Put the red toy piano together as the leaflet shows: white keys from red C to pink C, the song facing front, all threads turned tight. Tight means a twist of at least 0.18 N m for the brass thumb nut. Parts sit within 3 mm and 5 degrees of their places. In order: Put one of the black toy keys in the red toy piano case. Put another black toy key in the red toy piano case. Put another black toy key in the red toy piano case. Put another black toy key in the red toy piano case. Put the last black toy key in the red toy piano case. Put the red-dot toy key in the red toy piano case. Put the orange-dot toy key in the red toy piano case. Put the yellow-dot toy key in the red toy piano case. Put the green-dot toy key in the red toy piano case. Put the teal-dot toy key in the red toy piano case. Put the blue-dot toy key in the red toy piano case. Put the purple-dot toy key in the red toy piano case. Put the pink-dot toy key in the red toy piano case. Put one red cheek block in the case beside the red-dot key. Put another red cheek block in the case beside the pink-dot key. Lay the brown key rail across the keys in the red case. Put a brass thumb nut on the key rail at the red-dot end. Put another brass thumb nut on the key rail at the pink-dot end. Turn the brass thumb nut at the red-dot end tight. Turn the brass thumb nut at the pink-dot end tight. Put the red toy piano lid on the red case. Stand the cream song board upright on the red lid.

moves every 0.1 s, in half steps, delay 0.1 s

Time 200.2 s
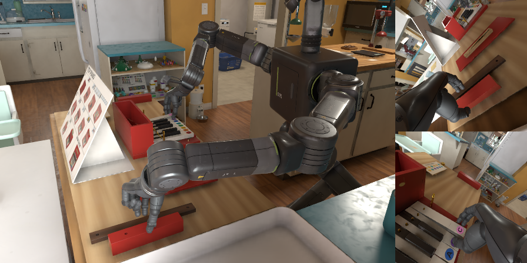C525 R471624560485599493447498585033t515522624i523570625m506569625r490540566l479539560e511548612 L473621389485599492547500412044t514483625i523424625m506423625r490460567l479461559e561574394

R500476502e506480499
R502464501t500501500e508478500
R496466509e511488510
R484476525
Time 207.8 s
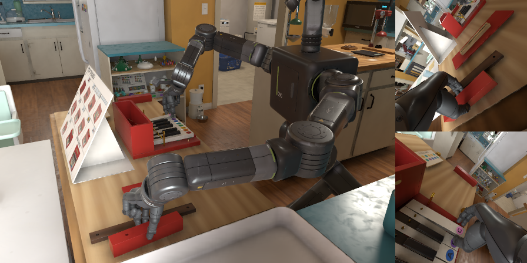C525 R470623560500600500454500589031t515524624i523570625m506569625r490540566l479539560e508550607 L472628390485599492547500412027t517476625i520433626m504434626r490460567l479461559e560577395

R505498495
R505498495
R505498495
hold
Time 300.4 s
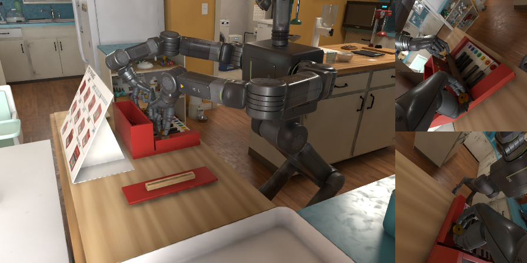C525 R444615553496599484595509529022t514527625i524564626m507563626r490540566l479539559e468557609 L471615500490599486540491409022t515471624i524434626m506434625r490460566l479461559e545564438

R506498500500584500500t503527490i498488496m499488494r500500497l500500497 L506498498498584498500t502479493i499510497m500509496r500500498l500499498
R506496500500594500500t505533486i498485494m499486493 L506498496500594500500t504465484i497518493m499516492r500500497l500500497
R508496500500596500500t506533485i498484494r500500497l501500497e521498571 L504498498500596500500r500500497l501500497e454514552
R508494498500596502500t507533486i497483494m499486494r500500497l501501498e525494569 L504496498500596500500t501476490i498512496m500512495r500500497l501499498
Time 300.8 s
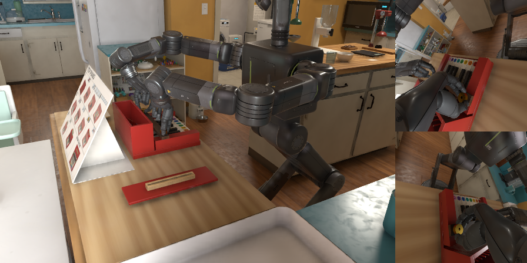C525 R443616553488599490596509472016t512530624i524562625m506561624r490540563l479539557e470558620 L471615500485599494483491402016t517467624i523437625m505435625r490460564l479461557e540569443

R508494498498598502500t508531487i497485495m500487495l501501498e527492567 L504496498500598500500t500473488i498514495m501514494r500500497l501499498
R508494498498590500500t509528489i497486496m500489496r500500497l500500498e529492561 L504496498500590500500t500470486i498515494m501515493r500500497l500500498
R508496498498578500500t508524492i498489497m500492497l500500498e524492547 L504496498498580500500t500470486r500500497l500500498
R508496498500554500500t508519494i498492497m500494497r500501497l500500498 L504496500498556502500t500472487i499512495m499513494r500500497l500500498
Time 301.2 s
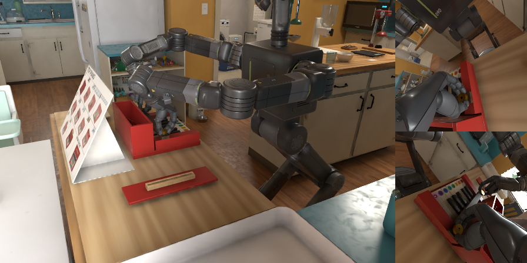C525 R443616553484599499560509420016t512530624i524562625m506560624r490540560l479540554e475556633 L471615500485599505428492431016t517468624i523438624m506436624r490460561l479460554e530569455

R508496498500526502500t507514496i498494498m500496498l500501498 L506496500498526502500t500473489i499511497m499513495l500499498
Rt507510497i498495498m500498499 Lt499474489i498510497m500512495r500499498l500499498
R510496500500500500500t506509498i499496499m500499500r499501499l500501499 Li498509497
Rt506512497i499495498m500498499l500501499 Lt499476490i498508497m500511495r499499498l500499499
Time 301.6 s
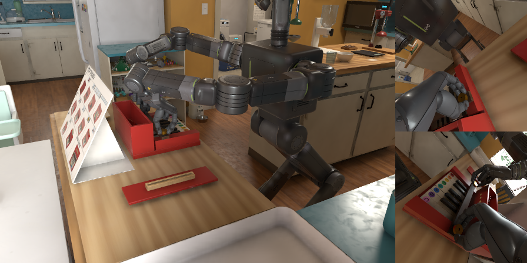C525 R443615553483599502544509411018t514528624i524563625m506561624r490541557l479541552e478556637 L471615500485599507417491446016t517469624i523439624m506436624r490459558l479459552e527569461

Rt506519495i498492498m500495498r500502499 Lt499477491i499507497m500510496r499499499
Rt504516496i499493498r500501500 L504496502t499484495i499505499m500507498
Rt501504499i500498500m500499500r500499500 Lt500495499i500501500m500502500r501500500
R510496500502490500500t500499500i500501500m500501500l500499501 L506496502500492500500t500501500i500499500m500499500r501501501l500501500
R510496502502460500500t501498500i500502500m500502500 L506496502500462500500i500499500
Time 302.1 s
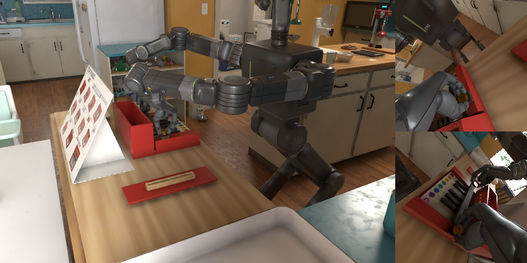C525 R443615553484599501545508411019t513528624i524563625m506561625r490541557l478542551e478556637 L471615500485599507417491445019t516471624i524438625m506435625r490459557l478458551e527568461

R506496502502428502500t501498500i500502500m500502500 L504498502498428502500t500500499i500498500m500498500
R502498502500400502500t501498500i500503500m500502500e467506433 L502498502498400502500t500500499i500497500m500497500e547504426
R500498500500384500500t501496500i500504500m500506500r500500502l501500501 L502498502500384502500t500503499i500496500m500495500r500500502l501500501
R500498502500378498500t501497500i500504500l501499504e466502407 L502498502500376502500t500504500i500496500m500497500r499500504e563488423
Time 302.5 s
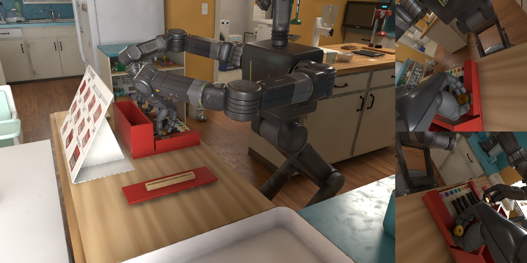C525 R444615553484599493584510446026t514524624i524566625m506564625r490541557l478541552e474557630 L471615500484599497455490411024t516473624i524435625m506433625r491459558l478459551e533570452

R500498502502382498500t501499500r500500505l500499503 L500496502502380502500t499503501i500496501r499501504l501501505
R498498502502392500500t501501500 L500496504502392502500r500502503l500501504e544464456
R498498502502410500500l501498503 L500498504502410502500r500501503
R500496500502446500500r500500502e494494458 L500496504502446502500l500500502
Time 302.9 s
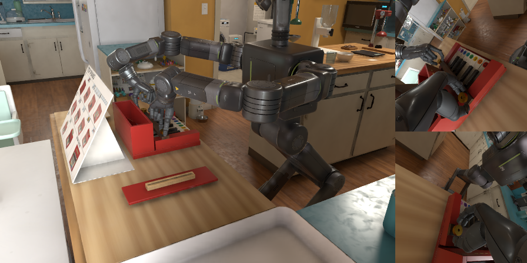C525 R444615553495599484597508521031t515523624i524569625m506569625r490541562l478540555e469558613 L471615500490599487531490406031t515477624i524431625m506431625r490461562l479460556e543566439

Rr500500502 L502496502502478502500r500500502
R502498500500496502500r500500502l500500501 Lr500500502l500500502
Rr500500502l500501501 Lr500499501l500500502
R502498500r500500502 Lr500499501
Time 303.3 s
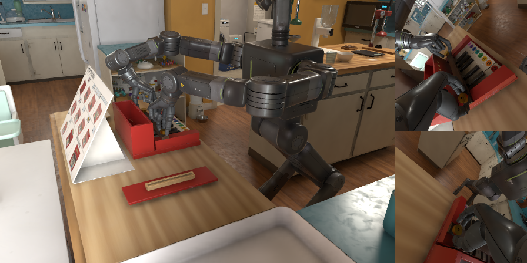C525 R444615553497599484592509537031t515523624i524569625m506569625r490541564l479538558e468557609 L471615501492599486547491412031t515477625i524431626m506431625r490461565l478460558e545562438

Rt500505500i500495500m500495500l500501502 Lt500494500i500505500m500504501r500499501l500501501
hold
R502498500500516500500t500505500i500495500m500495500l500500501 L502498498500514500500t500495500i500506500m500505500
R504498500500540500500t500504499i500499500m500499500 L504498498498538500500t500496499i500503499
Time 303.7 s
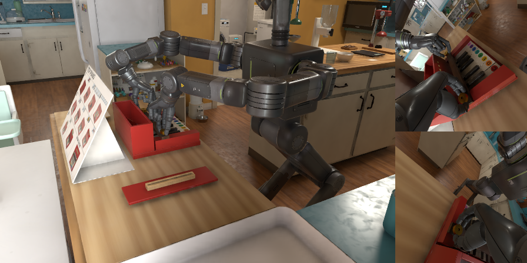C525 R444615553497599484593509536024t515526625i524565625m506565625r490541566l479539560e468557609 L471615501491599486546491412023t515472625i524435626m506434626r490460566l478461559e545562438

R506498500500564500500t502518495i499493498m500493497r500500498l500500498 L504498498498564500500t502480494i499510497m500510496r500500498l501499499
R506498500500582500500t504534486i498485494m500486493r500500497l501500497e513498555 L506498498500584500500t504466485i497517493m499517492r500500497l501499497
R506496500500592500500t506541479i497481492m499483491 L506498496500592500500t504463482i497519493m499519491
R508496498500598500500t507539481m499485493r500500497l501501497 L506496498500596500500t503465484i497519493r500500497l501500498
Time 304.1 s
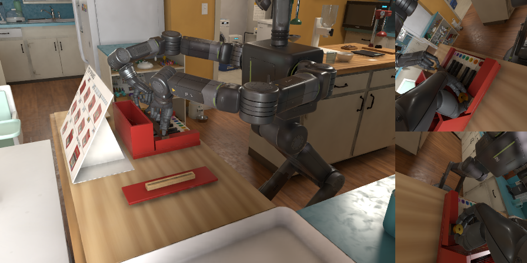C525 R443616553490599487599509491017t513530624i524562624m506561623r490540564l479539558e469558616 L471615500486599491501491400017t516468624i523437625m506436625r490460564l479460557e542567441

R508494498498598500500i496481493m500484493r500500497e525498573 L504496498500598500500t503468485m500517492r500500497l500500498e449504562
R508494498498596502500t508536483i497482494m501485494l501500498e529492569 L504496498500598500500t502470487i497516494m500515493l500500498
R508494496500590502500t507532486i498485495m500487495r500500497l500500498e529490561 L504496496500590500500t501474490i498513496m500512495r500500497l500500498
R508496496500580500500t506527490i498487496m499489496l500500498e524492547 L504496496498580500500t501479492i499510497m500509496l500499498
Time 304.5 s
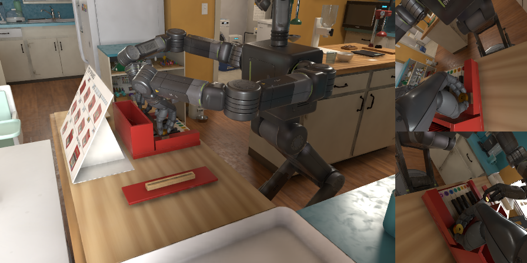C525 R443615553484599496572509431017t513530624i524562625m507562624r490540561l479540555e474557630 L471615500484599502439491421017t516469624i523437625m506437625r490460561l479460555e533569452

R508496496498558500500t506521493i497491497m499493497r500501497l500500498e520494535 L506496498498558500500t500482494i499509498m500508497r500499497l500499498
R508496498498530500500t505515495i498494498m500495498l500501498 L506496498498530500500t500485495i499507498m500506497l500499498
R508496498t505512497i499496499m500497499r500501498 Lt500487496i499506498m500505498l500499498
Rt504510498m500498499l500501499 Lt500487496i499504498r499499499
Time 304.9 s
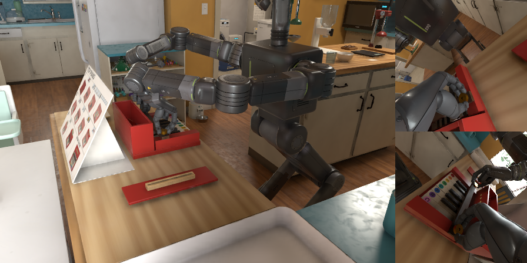C525 R443615553484599501544508411018t513529624i524563625m506562624r490541557l479540552e478556637 L471615500486599507416492446018t515470624i524438625m506437625r490459557l478459552e527568461

Rt505515496i499494498m500496498r499501499l500501499 Lt500485495i499505498l500499499
Rt504514496 Lt500487496i499505499
Rt501505499i500498500m500499500r500501500 Lt500495499i500502500m500502499r501500500
R508496500502492502500t500499500i500501500m500501500r501499501l500499501 L506496500498492502500t500501500i500499500m500499500l500501500
R508496500502464502500t500499500i500502500m500502500 L506498500498464502500t500501500m500499500
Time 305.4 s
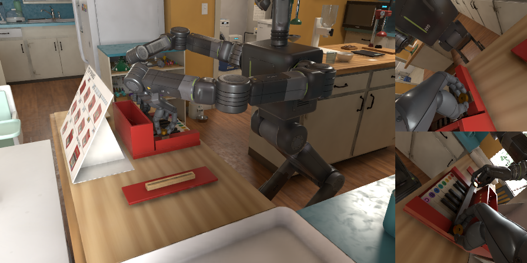C525 R443615553484599501545508411019t513528624i524563625m506562625r490542556l478542551e478556637 L471615500486599507416492446020t515471624i524437625m506436625r490458557l478458551e527568462

R506496502502432500500t501498500i500503500m500502500 L504498500500432502500t500501500i500498500m500498500
R502498502500402500500t501498500i500503500m500502500e467508435 L502498500500402502500t501501500i500497500m500497500e545506428
R500498500500384500500t500496499i500504500m500505500r500500501l501500501 L502498502500384502500t501503500i500495500m500495500r500501502l501500501
R500498500500378500500t501497499i500504500r499500503l501498503e466502407 L502498502500376502500i500495500r500502503l501501503e561488423
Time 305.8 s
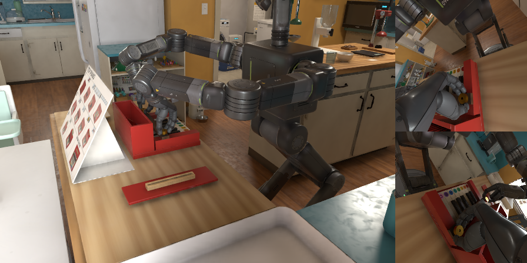C525 R444615553484599494582509444026t514525625i524566625m506565625r491541557l478540552e474557631 L471615500483599498453490412025t515474624i524435625m506433625r491459557l478459551e532569452

R500498502502378500500t501499500r499499503l501499505 L502498504502378502500t500502500r499501506
R498496502502390500500 L500496504502390502500r499500504l500501506
R498498502502408500500r500501504l500499503e487496433 L500496504502406502500m501500500r499500502e531462473
R500498502502442500500t500501500r500501504l500500502 L500496502502440502500r500500502l500501504
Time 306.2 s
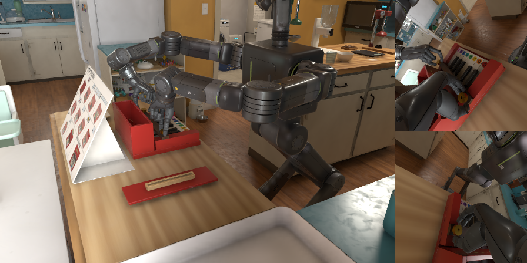C525 R444615553494599484598509519031t515523624i524570625m506569625r490540561l479539557e469558614 L471615500490599486530490405031t515476624i524431625m506430625r490460562l479460556e543566440

R502496500502474500500m500501501r500500504l500500502 L502496502502474502500r500500502l500500502
R502498500r500500502 Lr500500502
L502498500r500500502
R502498500r500500501
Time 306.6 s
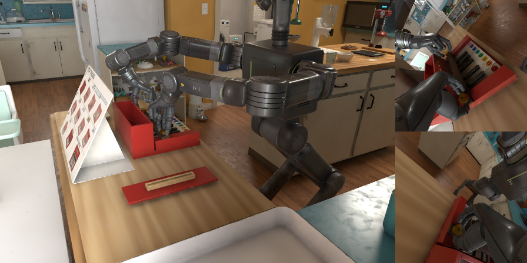C525 R444615553497599484592508537031t515523624i524570625m506570625r490541565l478539559e468557608 L471615501492599486547491412031t515476624i524430625m507430625r490460565l478461559e545562438

Rt500505500i500496500m500495500 Lt500495500i500504500m500505500
hold
R502498500500514502500i500496500m500494500 L504500498500512500500t500495500i500504500m500505500
R502498500500538502500t500499500i500495500m500496500 L504500498500536500500t500496500i500504500m499500500
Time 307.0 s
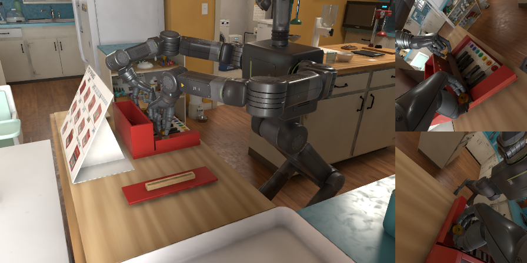C525 R444615553497599484593509537024t515526624i524566625m506566626r490541566l478539559e468557608 L471615501491599486546491412024t515472624i524434625m507434625r490460566l478461559e545562438

R504498500500562500500t501509498i499497499m500496498r500500499 L504498498500562500500t500495499i499502500m500503499
R506498500498580500500t503524492i498491497m500491495r500500497l500501498e510500554 L504498498500582500500t501480493i498509497m499511496r500499498l501500498e471528527
R506496498498592500500t504534486i498487495m499486493l501500497 L504498496500592500500t503468486i498515495m499517493r500500497
R508496498498596500500t505536484i498484494m499486493r500500497l501501497 L504498498500596500500t503465483i498517493m499518491r500500497l501500497
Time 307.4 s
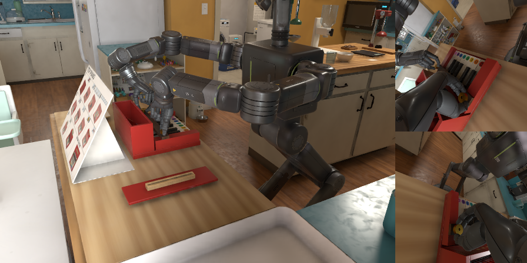C525 R443616553490599487599509492018t514529624i523563625m506561624r490541564l478540558e469558616 L471615500486599491503491400018t517469624i523436625m506435625r490460565l479460558e542567440

R508496498498596500500t506538481i497482493m499484492r500500497l501501498e523496569 L504496498500598500500m500518491r500500497
R508494496498596500500t507539481r500500497l501501498e527492565 L502496498498598500500t500468485r500500497l500500498
R508494496500592500500t507536483i497485494m500486493r500500497l500500498e527492561 L502496498498592500500t499469485i497513495m500517492r500500497l500500498
R508494496498582500500t506532486i498486495m501488495r500500497l500500498e526492551 L504496498500582500500t498472487i498511496m500515493r500500497l500499498
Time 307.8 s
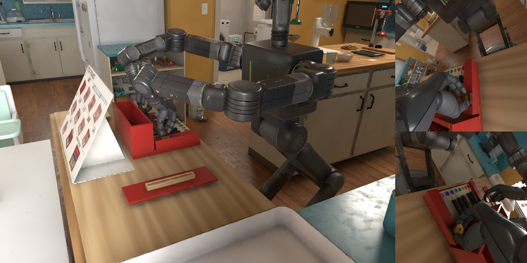C525 R443616553484599496573509432016t513530624i523562624m504561624r490541561l479540555e474557630 L471616500484599501440491420015t519467624i524438624m506436625r490460561l479460555e533570451

R508494494498560502500t506528488i499488495m501489495l500500498 L504496500500560500500t498474489i498510497m500514494r500499497l500499498
R508494496498532502500t505526490i499490496m501491496r500501497l500501498 L504496500498534500500t497476490i499509497m500513495l500499498
Rt505523491i499491497m500492496 Lt497477491i498508498m500512495r500499498l500499498
Rt505522493i498492498m500493497l500501499 Lt497478491m500511495l500499498
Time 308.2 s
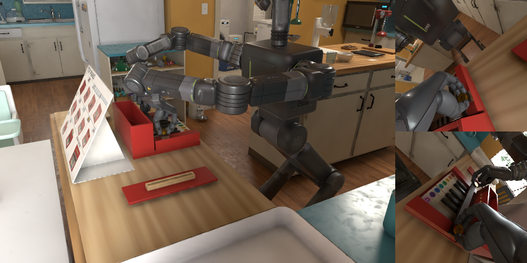C525 R443616553483599501544509411017t513530624i524562624m506562624r490541557l479541552e478556637 L471616500485599507416492446016t518468624i524438624m506436625r490459558l478459553e527569461

Rt505521493i498493498r499501499l500501499 Lt497479492i499507498r499499499
Rt504518495i499494498m500494498 Lt497483494i499505498m500509496
Rt502507498i500498499m500498499r500501500 Lt499493498i500502499m500503499r500499500
R506496498502494500500t500500499i501500500m500501500r501499500l500499501 L504496502500494502500t501500500i500499500m500499500r501501501l500500501
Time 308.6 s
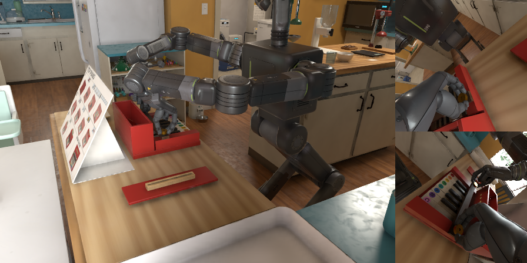C525 R444615553483599501544509411018t513529624i524562624m506562624r490542556l478542551e478556638 L471616500486599507416492446017t516469624i524438624m506436625r490458556l478458551e527569461

R506496498502468500500t500499500i500501500m500501500 L506496504500468502500t501500500i500498500m500499500
R506496500502434500500t500499500i500502500m500502500 L506496504498436502500t500501500i500498500m500498500e528502451
R502496502500404500500t500499500i500503500m500502500 L504498502498404500500t500500499i500497500m500497500
R500496500500386500500t500498499i500504500m500504500e464506420 L502498502500386500500t500503499i500495500m500495500l500501501e556496421
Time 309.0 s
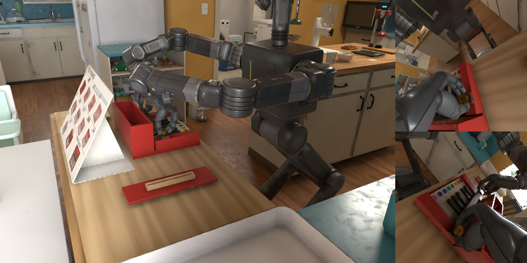C525 R444615553484599497568509427023t513526624i524564624m506564624r491541556l478541552e476556634 L471615500483599502435490425023t517473624i524436624m506434625r491459557l478458552e530569456

R500498500500378500500i500502500m500503500 L502498502502376502500t499504500i500496501m500497501r500501502l501502503
R500498500500378500500e472500407 L502496502502378502500r499499505l500501502
R500498502502388500500t501499500m500501500r500500502l501500501 L500496504502388502500r499500505l501502503
R500496502502402500500t501499501i500502501m500502501r499499504l500500503 L500496504502402502500t499500500i500499500r500501503l501502503e533458470
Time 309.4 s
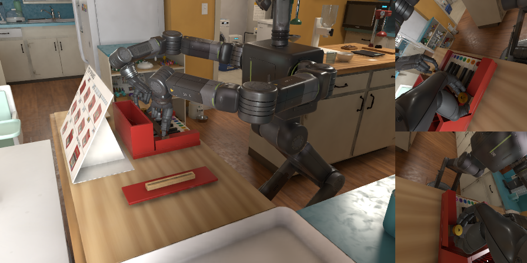C525 R444615553491599485600509500028t513524623i524567624m506567624r491541556l478541552e470558618 L471615500488599489512490401031t516476624i524431625m506430626r490459561l478460554e541567442

R500498502502436500500t502500501l500499503 L500496502502438504500r500501503
Ri500502501r500500506 L502496500502474502500l500500502
Rl500500502 L502498500500494500500r500500502
Rr500500504l500500502 Ll500500501
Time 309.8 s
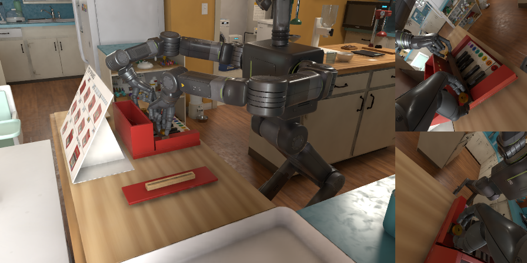C525 R444615553498599484593508537030t514524624i524569625m506569625r490540562l478540555e468558609 L471615501491599486547491412031t515476624i524430625m506430626r490460564l479462558e545562438

R502496500500500502500m501501500 Lr500499501l500500501
R502496500r500500502l500500502
Rr500500501 Ll500499501
Rt500504500i500495500m500495500l501499502 Lt500496500i500504500m500506499
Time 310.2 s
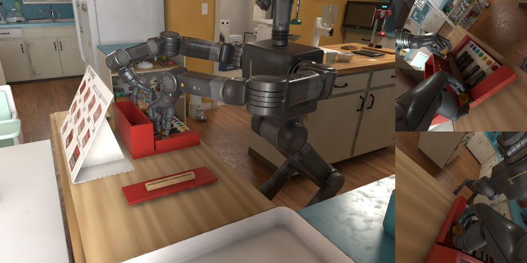C525 R444615553497599484593509537031t515524624i524569626m507570625r490540566l478540558e468557609 L471615501492599485547491412031t515476624i524430625m506430626r490460566l478462559e545561438

Ri500494500l501499502
R502498500500510500500i500494500m500495500 L504500500500510500500t499496500i500505500m500506499
R504498498500534500500t500501500i499498500m500499500e503498516 L504500500500534500500t499497500i500505500m500499500
R504498498500560500500t502515496i498492497m499493497r500500499l500500499 L504498498500560500500t500497500m500499500
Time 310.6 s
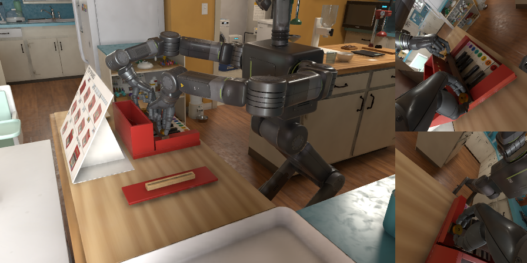C525 R444615553496599484594509532022t514527624i524564626m507565625r490540566l479539560e468558609 L471615501491599486542491410022t515472624i524435625m506435625r490460566l478461559e545562438

R506498498500580500500t503525492i498488496m499489495r500500497l501500497 L504498496500580500500i500502499m500502499
R506498500500590500500t504526491i498487495m499489495e515502563 L504498496500592500500t502483495i498508497m500510497r500500498l501500498
R506496500498596500500t505529489i498485495m500491496r500500497l501500497 L504498496500596500500t502472489i497515495m499516494r500500497
R506496498498598500500t506531487i498485494m500490495r500500497e525494573 L504496496500598500500t503465483i497518493m499518492r500500497l501500497e453506558
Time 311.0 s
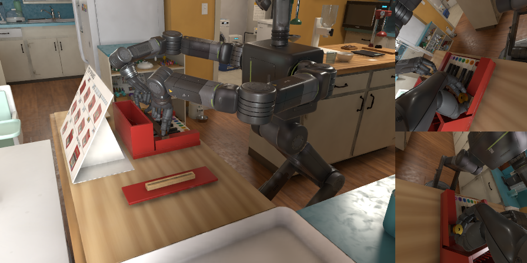C525 R444615553488599489597509478017t513529624i524562625m506560623r490540563l479539557e470558619 L471615500485599493488491401019t517470624i524437625m506436625r490459565l479461558e540568442

R508496498498598500500t507532486i498484494m500489495r500500497l500500498 L504496496500598500500t503463482i497519493m499519491r500500497
R508496498500592500500t508535485i497481493m499486494r500500497l500500498 L502496498498592500500t502466484i498517494m500517492r500500497l500500498
R508496498500582500500t509532487i496483494m499487495r500500497l500501498e526492551 L502496498498582500500t500469486i498516494r500500497l500500498
R508496498500564500500t509528489i496485495m500489495l500501498e522488537 L504496500498564500500t498472488i498513495m500514494r500500497l500499498
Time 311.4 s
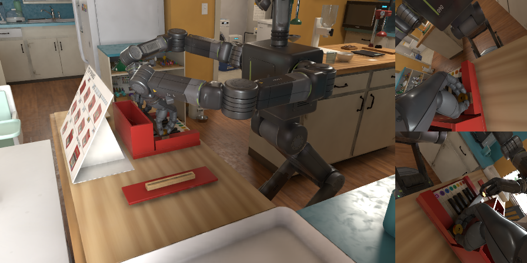C525 R443615553484599498563509423016t511530623i525561625m505560624r491540560l479540554e475557632 L471615500484599504431492428016t518468624i524439625m506437625r490460561l479461555e531569454

R508498498498534500500t509523492i497488496m501492497r500501498l500501498 L504496500500534500500t497477490i498510496m500512495l501499498
R508498498t508518495i499490497m501495498l500501498 L504496500500512502500t496481493i499507497m500509496r500499497l500499498
Rt508514497i499492498m500497499 L504496502498502502500t496484494i499505498m500507497l500499498
Rt507511497i499494498m500498499r499501499l500501499 Lt497485495
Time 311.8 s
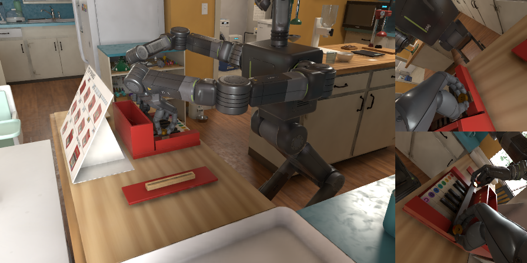C525 R443615553484599501544508411017t512529624i524562625m506560624r491541557l479541552e478556637 L471616500485599508417492445017t516470624i524439624m506436625r490459558l479460553e527569461

Rt506509498i499496499m500499500 Lt498486496i499504499m500506498
Rt502504499i500498499r500501500 Lt499494499i500502500m500503499
R510498502502496500500t499500500i501500500m501500500r501499501l500499500 L504496502498496502500t500499500i501500500m500499500r500500501l500500501
R508498502502470500500t499500500i500501500m500501500 L504496502498472502500t500500499i500499500
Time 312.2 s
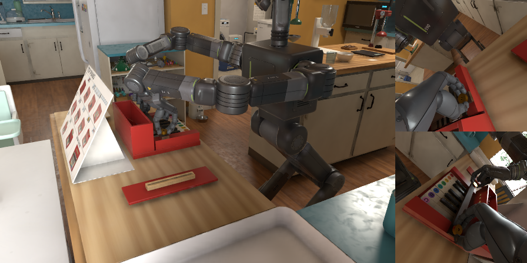C525 R443615553484599501544508411019t513527624i524562625m506561625r490541557l478542551e478556637 L471615500485599507417492446019t516471624i524439625m506436625r490459557l479459552e527569461

R508498504502438500500t500499500i500502500m500502500 L502496502500440502500t500500499i500498500m500498500e526500455
R504500504502406500500t501499500i500503500m500501499 L502498502500408502500t500501500i500497500m500497500
R500498502500386500500t501496499i500505500m500504499l500500501e464506420 L502498502500386500500t500503500i500495500m500495500e558498419
R500498500500378500500t502496500i499505500m500506500r499500503l501499503 L502498502500378500500t500504500i500495500r500501503l501502503
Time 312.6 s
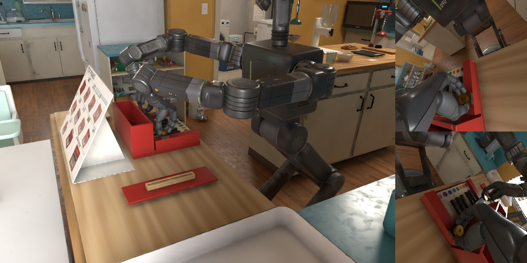C525 R444615553485599494580509441024t512525624i525565625m507564625r491540558l478541551e475557631 L471615501483599499449490414024t516474624i524436625m506433625r490459558l478459553e532569453

R500496500500378500500t502498500i499504500r499499504e472498407 L502496502502378502500t499503500r500502503l500501504e559478433
R500498502502388500500t502500501l501499506 L502496504502388504500t499501500i500498500r500501505
R498496502502402500500t501501500r500501504 L500496504502402504500r500500504l500500503
R500498500502434500500r500501504 L500498504502434502500
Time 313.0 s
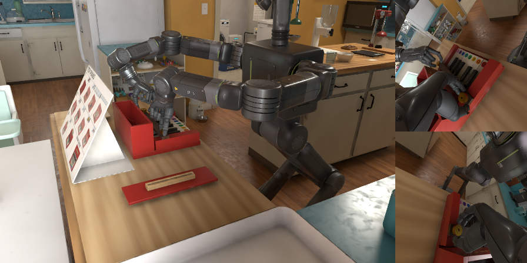C525 R444615553494599485598508517032t515522625i524570625m506569625r490539562l479539556e469557614 L471615501489599487527490404031t515477624i524431625m506430625r491460562l478460556e543565440

R500498500t500501500l500500502 L502498500502470502500r500500502l500500502e506480496
R500498500500494502500r500500502e500492492 L502498500i500499500r499500502
Ll500500501
L502496500500500500500
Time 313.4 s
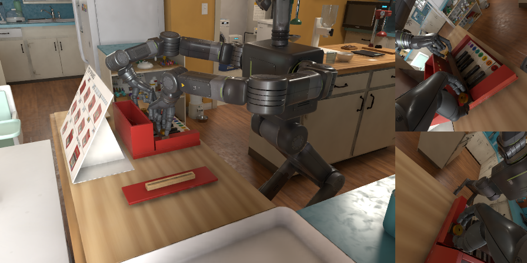C525 R444615553497599484592509537031t515523624i524570625m506570625r490540565l479539559e468558609 L471615501491599486547491412032t515477624i524431625m506430625r490460565l478460559e545561438

hold
Ll501501501
Rt500502500i500499500 Li500499500
Rt500506500i500495500m500496500 Lt500496500i500503500m500504500
R504498500500502500500i500495500 L504498500500502500500
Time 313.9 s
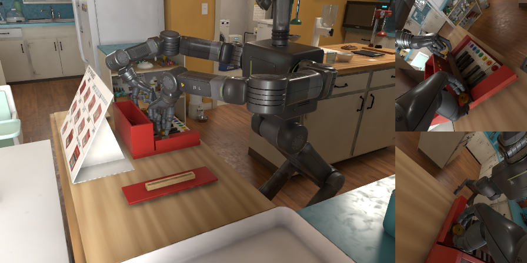C525 R444615553497599484592509537030t515525625i524569625m506569625r490540566l479539559e468557609 L471615501491599486547491412032t515477624i524430625m506430625r490460566l479461560e545560438

R504498500500520500500t500505500i500495500m500496500 L504498500500520500500t500496500m500504500
R504498500500544500500t500500499i500496500m500496500 L504498498500544500500t500497500i500503500m500504500
R506498500500568500500t501509498i500497499m500498499 L504498498500568500500t500497500m500504500
R506498500500584500500t503525491i498490496m499491496r500500498l500500498e510500554 L504498498500586500500t500497500i500503500m500499500
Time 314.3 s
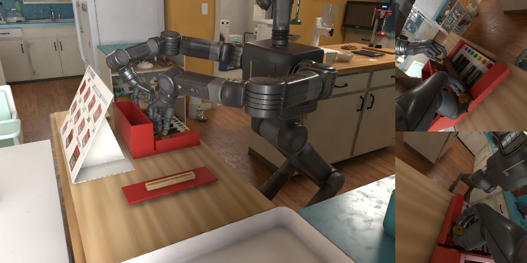C525 R444615553494599485598509518022t514527625i524564626m506564625r490540566l479539559e468557611 L471615501489599487529491405022t515472624i524434625m506435625r490460566l479461560e545563439

R506496498500594500500t505538483i497483493m499486493r500500497 L506500498500594500500t500502501i500503501
R508496498500598500500t507539482i497482493m499485493l501500497 L506498496500598500500t501491498i499503500m500506498r500499499l500500499
R508494498498596500500t509538482i497481493r500500497e525496571 L504496496498598500500t502475491i498510497m500514495r500500497l500500498e449504564
R508494496498596502500t510537483i498482493m500487494r500500497l501501498e529490567 L504496496498598500500t504462482i497517493m499520491l501500497
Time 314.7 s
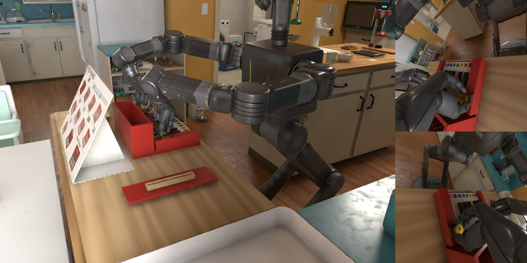C525 R443616553486599492589509455016t511530624i523562625m506561623r490540563l479539557e471558624 L471615500484599497465491407019t516470624i524436625m506436625r490460566l479461559e537569446

R508494496498590502500t510534485i498484494m500489495l500500498e529490561 L504496496500590500500r500500497
R508494496498578500500t509529488i498486495m500490496r500500497l500500498e524490545 L504496498500578500500t502466484m499518492r500500497l501499497
R508494498498550500500t509525491i497489496m500493497l500500498e515494527 L504496498498550500500t502468486i498515494m500517493r500500497
R508494498500522500500t509520493i498491497m500495498r500501497l500501498 L506496500498524500500t501471488i498513495m500515494r500500497l500500498
